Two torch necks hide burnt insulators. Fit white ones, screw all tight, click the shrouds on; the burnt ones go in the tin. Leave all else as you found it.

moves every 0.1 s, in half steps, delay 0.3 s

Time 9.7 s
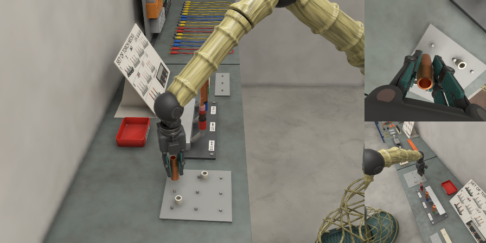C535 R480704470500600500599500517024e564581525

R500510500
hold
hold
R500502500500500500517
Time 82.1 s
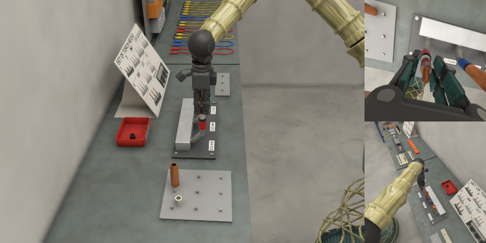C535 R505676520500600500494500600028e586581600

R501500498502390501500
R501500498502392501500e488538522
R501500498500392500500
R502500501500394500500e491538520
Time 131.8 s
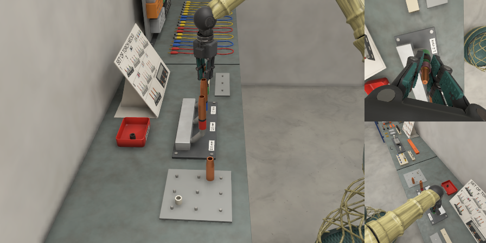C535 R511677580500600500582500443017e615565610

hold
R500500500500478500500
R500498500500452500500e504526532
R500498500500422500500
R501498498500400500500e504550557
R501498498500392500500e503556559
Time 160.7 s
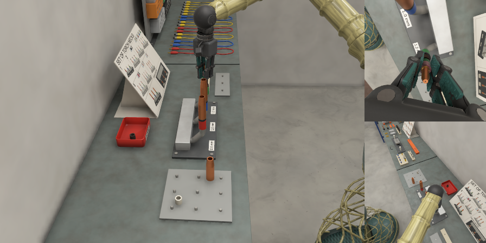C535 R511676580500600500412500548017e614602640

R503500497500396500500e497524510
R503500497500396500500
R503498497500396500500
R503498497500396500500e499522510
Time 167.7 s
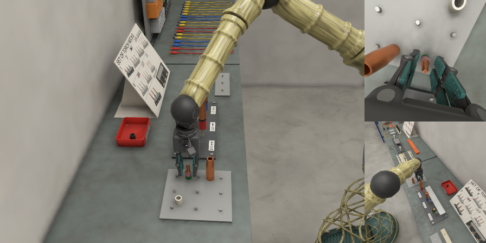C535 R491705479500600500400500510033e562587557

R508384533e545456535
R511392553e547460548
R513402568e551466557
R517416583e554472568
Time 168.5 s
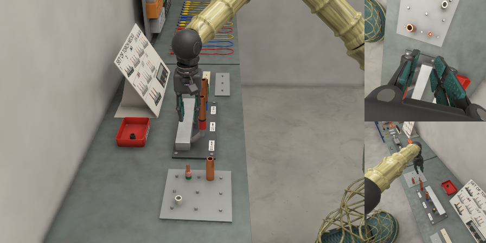C535 R495660497500600499400500510033e582570578

R524482620e557508583
R526490621e555514583
R526494621e555518581
R526502621502500501500e556524579
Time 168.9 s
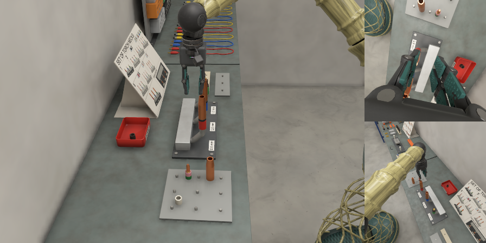C535 R500652521500600499400500510033e594570597

R526508621e554530576
R525516618e551534573
R524528614e548538569
R523546608e543544565
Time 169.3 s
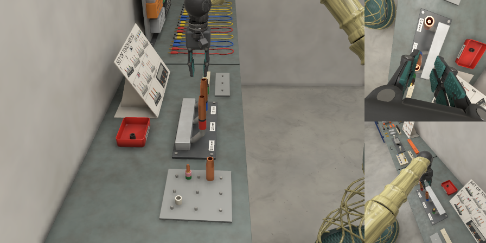C535 R505651547499600499400499510033e606576615

R521560594e535548557
R515578570e519544544
R509590544e504538530
R505582520e493530517
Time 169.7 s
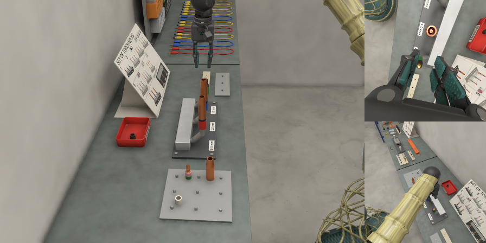C535 R510658571500600499400500510033e616585629

R503568505e487522509
R500546500e489514503
R501534498e491510502
R501518498
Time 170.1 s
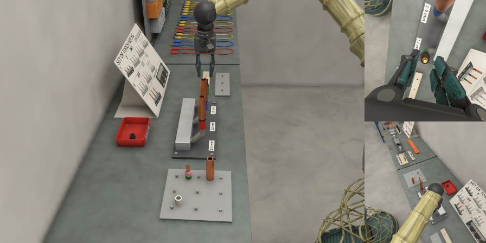C535 R511676580500600500400500510033e615592634

hold
hold
hold
hold
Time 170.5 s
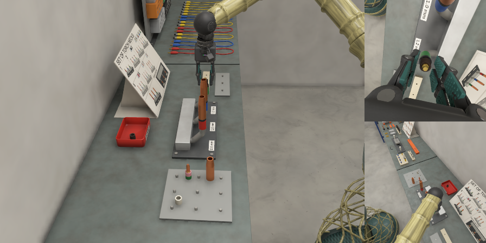C535 R511682580500600500400500510033e614593634

R501500498500500500481
hold
hold
hold
hold
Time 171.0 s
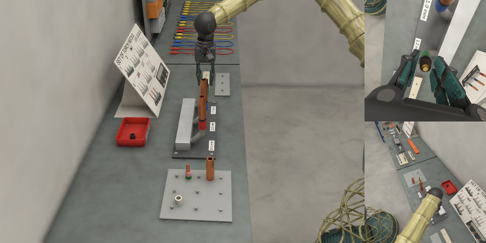C535 R511682580500600500400500510018e614593634

hold
R501482498
R501466498
R501450498
R499442498500502500500
R482440491501510498500e493476480
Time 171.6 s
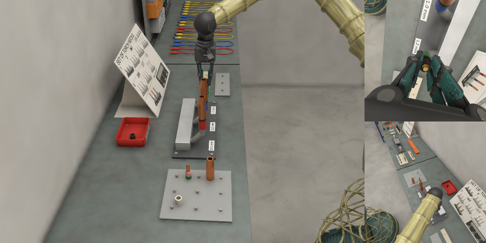C535 R511680579500600500400500510018e615592634

R461444483501520498500e472472464
R428454468500532500500e444464440
R403466460502542501500e421464421
R390480454502548501500e408472410
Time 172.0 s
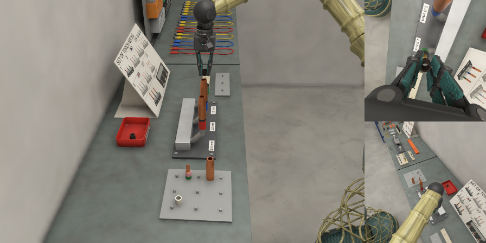C535 R509668578500600499401500515018e613587630

R385492451499552502500e405484405
R382498452499552502500e405496405
R382502452499552502500e404508402
R385510451501552502500e408520403
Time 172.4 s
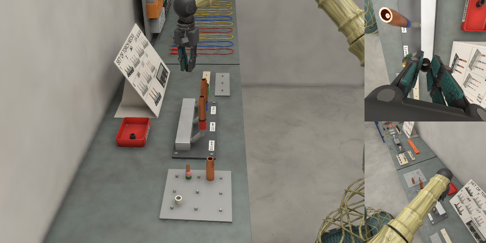C535 R491661571501600500409501541018e600582616

R384518453501552502500
R384528453501552502500
R391540457501550504500
R408556463501544504500
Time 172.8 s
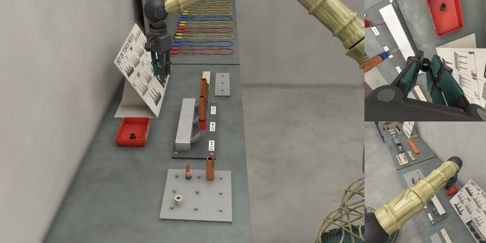C535 R463662559502600500435501576018e574585588

R430570473499536502500
R458588485499522502500e459562475
R483602495
R498606501
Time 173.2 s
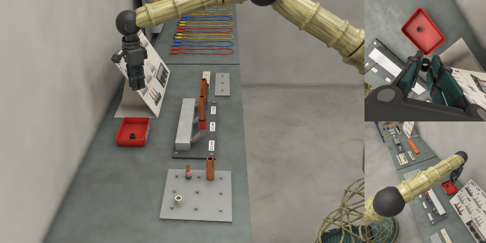C535 R442672550501600500464500593018e558599569

R502600501
R502578501
R502552501
R502522501
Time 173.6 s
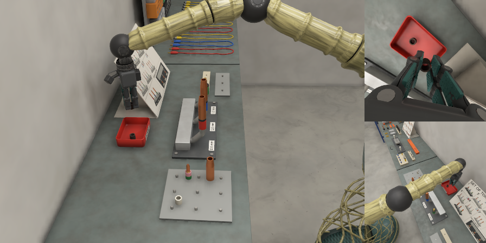C535 R438690549501600500470500595018e554607569

hold
R500498500500502500500
hold
hold
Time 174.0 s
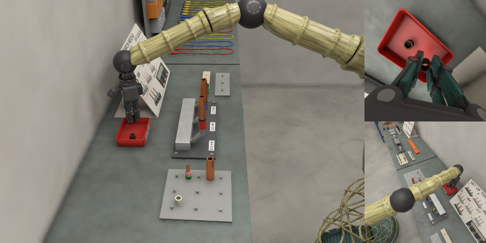C535 R438703549500600500470500595018e552611569

R501518498
R501538496e495520505
R501554496
R500554500
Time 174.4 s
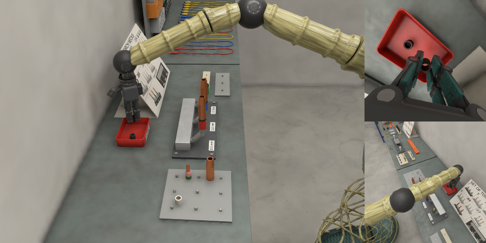C535 R438703549500600500471500596018e552612569

R502542501
R502526499
R501510498
hold
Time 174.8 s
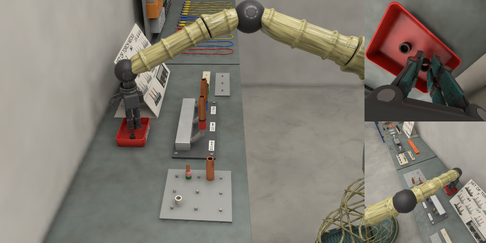C535 R438714549501600500471500596018e550617569

hold
R501504498500500500514
R501500498
R500496500
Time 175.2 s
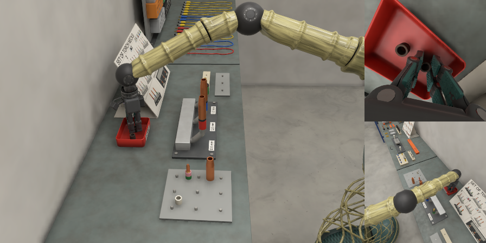C535 R438715549500600500471500596018e550618569

hold
hold
hold
hold
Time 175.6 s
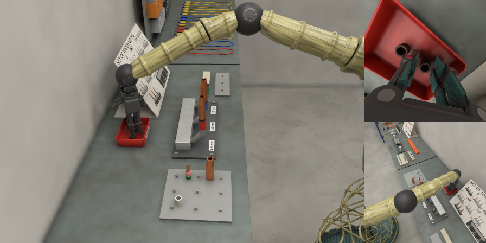C535 R438715549500600500471500596032e550617569

hold
R501480498500500500503
R501460498
R501430498
R502408499e515462504
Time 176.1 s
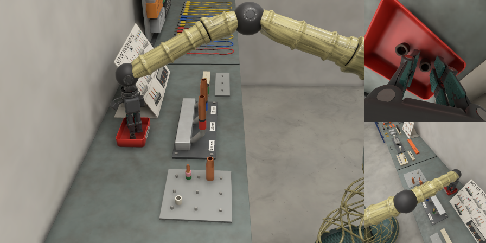C535 R438714549500600500471500596036e550617569

R500388500e518458503
R502382501
R501388496500498500500
R505404489
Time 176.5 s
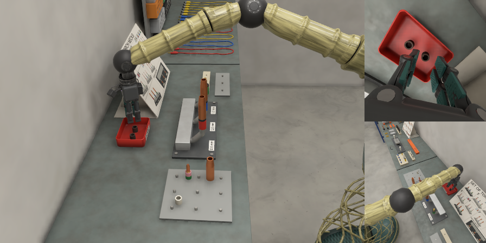C535 R438696549500600500471500596035e553609570

R514428471501492498500
R522448448501484498500
R534470418500476500500e518462488
R544488396500470500500e518464488
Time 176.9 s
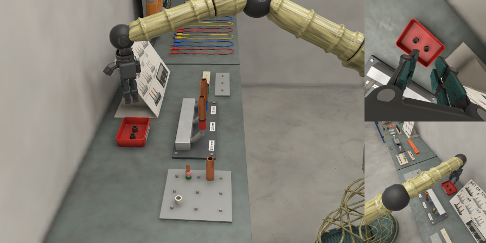C535 R440675546500600500468500595035e557599568

R550504387500466500500e515466481
R551514385500464500500e510472478
R549522387500462500500e505482474
R549526387500462500500e499488471
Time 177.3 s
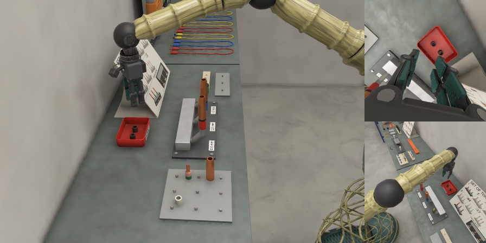C535 R449672526500600500449500586035e561591564

R550530389499462498500e497494470
R550532389499462498500e494496467
R550536389500464500500e491500464
R548538390500464500500
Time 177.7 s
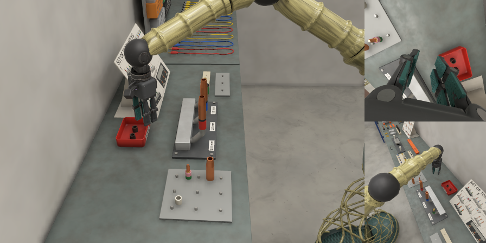C535 R458676505499600501429499571035e562588560

R547540392498462499500
R547542392498462499500
R546548394498464499500e484518452
R544552398498464499500e482526452
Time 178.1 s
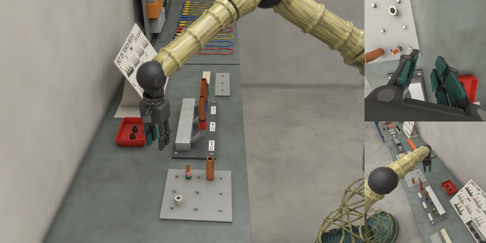C535 R470685478500600501411500545035e559588549

R539558413500468500500e481530456
R534560426500472500500
R520552454498480499500
R511542476498488499500
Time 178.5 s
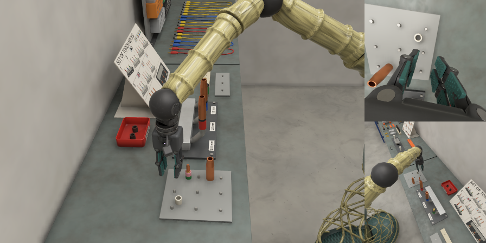C535 R479695459500600500403500523035e557591541

R504522493
hold
R500498500
hold
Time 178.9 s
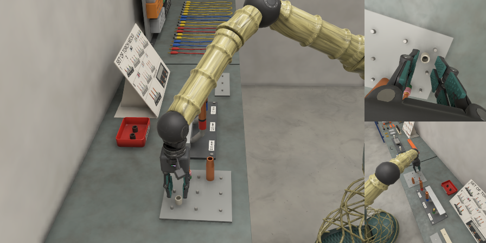C535 R483706450500600500400500510035e554597534

R500504500
R500516500
R501528498
R501534498
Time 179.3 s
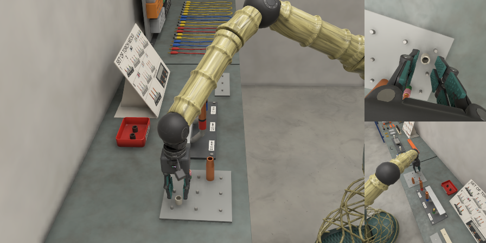C535 R483706450500600500401500510035e554598534

R500530500
R500518500
R500506500
hold
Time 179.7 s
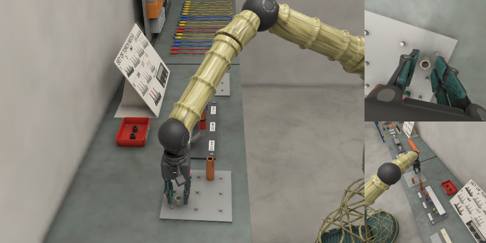C535 R483712450500600500401500510035e552600532

hold
R500500500500500500477
R500500500
hold
hold
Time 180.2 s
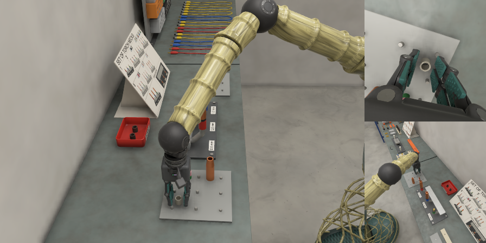C535 R483713450500600500401500510033e552601532

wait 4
R500482500
R502460501e508482510
R503430505500498500500e516468519
R505410514e522458525
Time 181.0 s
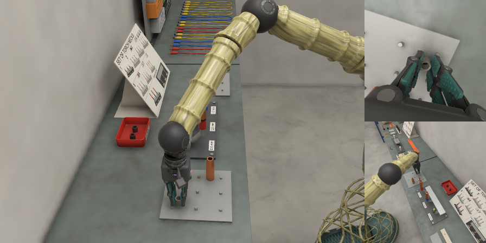C535 R483713450500600500401500510018e552600532

R507392527500496500500e532448535
R512388542500496500500e537444549
R513392559500494500500e538446560
R516398574501492498500e541450571
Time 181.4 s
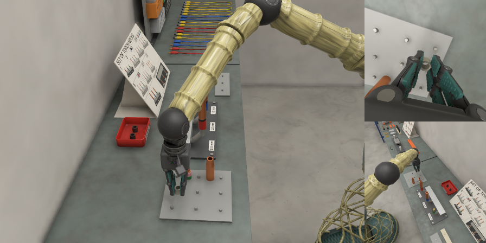C535 R484700452500600500400500509018e555594536

R521412586501492498500e543458580
R523422595502492499500e546464585
R524430604502492499500e547470589
R525440608501492498500e548476591
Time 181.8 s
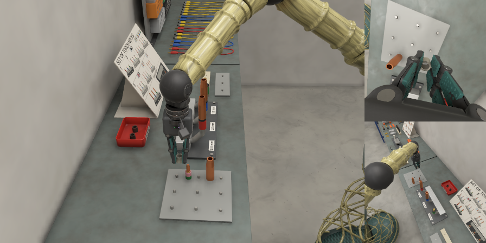C535 R487675466500600499400500504018e566580553

R526448614501492498500e552482594
R525456616502492499500e552488592
R527460617502492499500e554494593
R527466617502492499500e556498593
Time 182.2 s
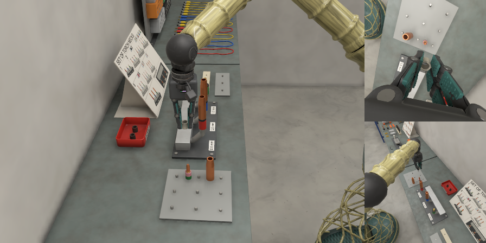C535 R492660488500600499400500498018e576575574

R529472619501492498500e557504591
R528476621501490498500e559510590
R528478621502490501500e560516586
R528482623502492501500e561520584
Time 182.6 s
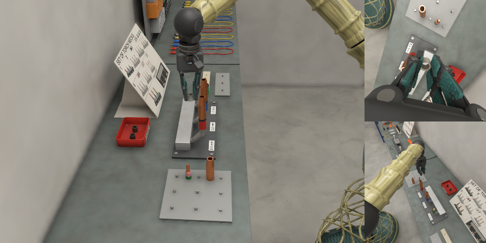C535 R497652513500600500400500492018e588574594

R529490624502492499500e559526582
R528498623502492499500e558532579
R528510621502492499500e556538577
R529520619501492498500e555544574
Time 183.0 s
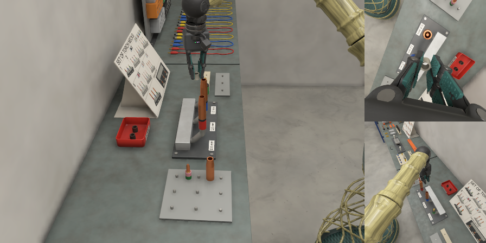C535 R503648540499600499401499485018e601579613

R526540612501492498500e548552570
R522560597502494499500e539554562
R515580570502494499500
R509584544502496501500
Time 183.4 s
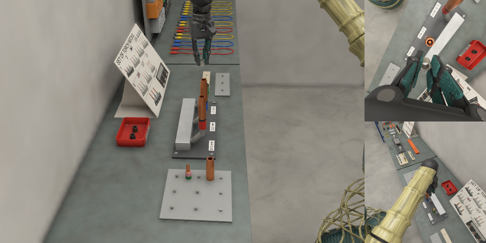C535 R508651565500600499402499479018e612588630

R505570520502498501500
R504548507
R502524501
R500506500
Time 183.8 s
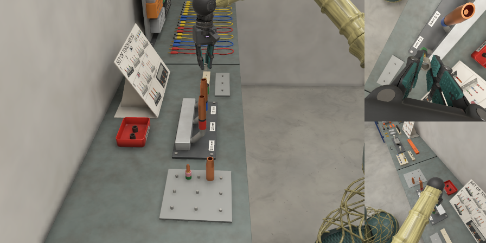C535 R511667579500600500403500476018e615597637

hold
hold
R501500498
R501504498
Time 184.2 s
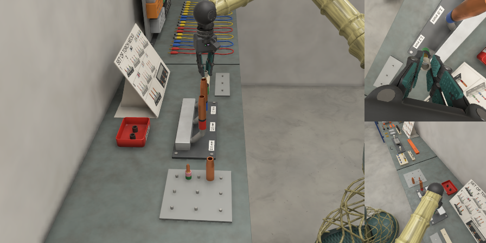C535 R511672580500600500403500476018e615598638

R501508498500502500500
R501510498500516500500e499506502
R500510500500530500500
R500510500500536500500
R501508498500538500500
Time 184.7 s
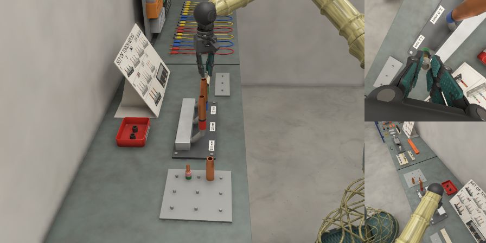C535 R511673579500600500403500478018e615598638

R501510496500538500500
R501510498500538500500
R500510500500538500500e500498500
R501510498499538502500
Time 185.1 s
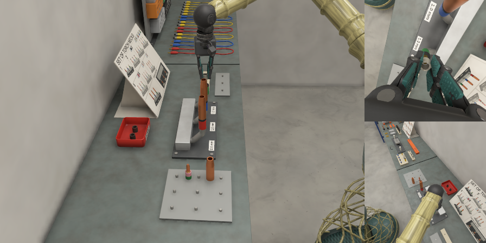C535 R511675580500600500400500505018e615597637

R501514498500532500500
R501512498500524500500
R501510498500516500500
R500510500500512500500
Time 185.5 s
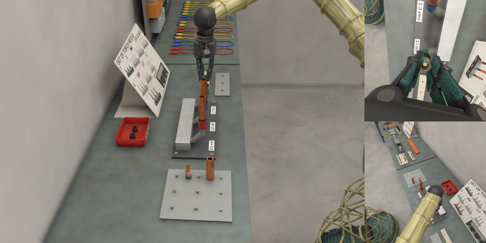C535 R511678580500600500405500532018e614595636

R500510500
R501510498
R501506498
hold
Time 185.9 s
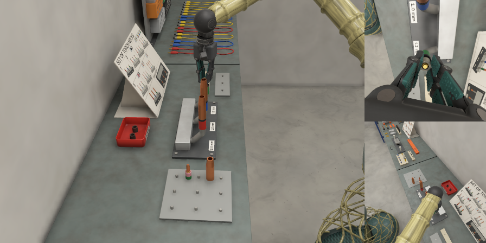C535 R511680580500600500410500543018e614595635

hold
R500500500500500500515
hold
R501498498
